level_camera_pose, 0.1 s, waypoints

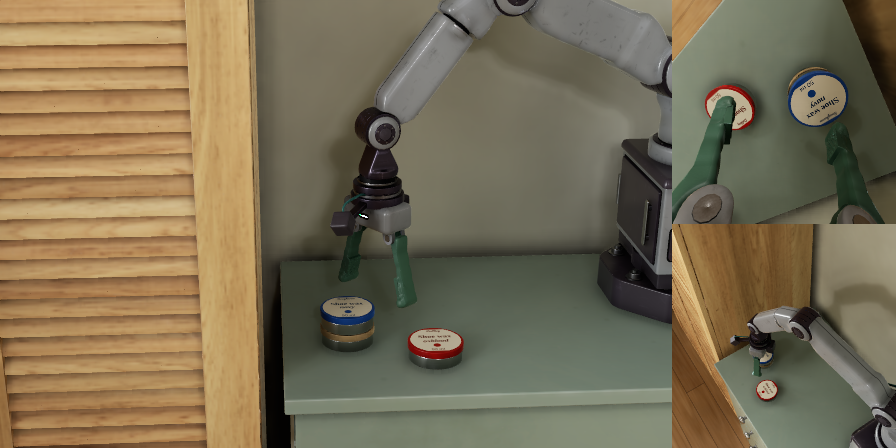R 54 616 1378, 1 100 0, -66 1 75, 100. Camera 709, 0 36 93, 100 0 0
R513654595501600500434501575100

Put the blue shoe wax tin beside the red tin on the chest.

R506654598500600500434500576100
